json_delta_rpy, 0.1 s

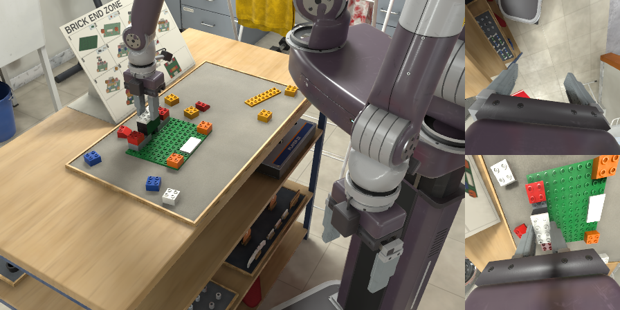R 358 -484 86, 0 -1 -100, -58 82 0, 31. L 316 265 259, 0 0 -100, 0 100 0, 94. Base. Camera 713 592 832, -39 -68 -62, -87 49 1

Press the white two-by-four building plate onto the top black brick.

{"right": {"grip": 0.23}}
